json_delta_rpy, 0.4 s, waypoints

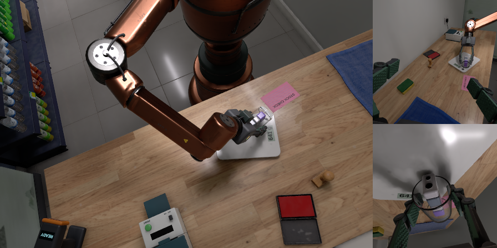R 511 -324 50, 2 62 -78, -100 3 0, 61. L 621 110 368, 25 -89 -38, -94 -12 -33, 138. Camera 665 -631 842, -36 14 -92, 63 77 -13

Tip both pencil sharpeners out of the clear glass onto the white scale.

{"right": {"position": {"x": -0.4, "y": -0.2, "z": 0.5}, "rotation": {"roll": -0.5, "pitch": 0.1, "yaw": 0.0}, "grip": 0.32}, "left": {"position": {"x": 0.8, "y": 0.0, "z": -0.5}}}
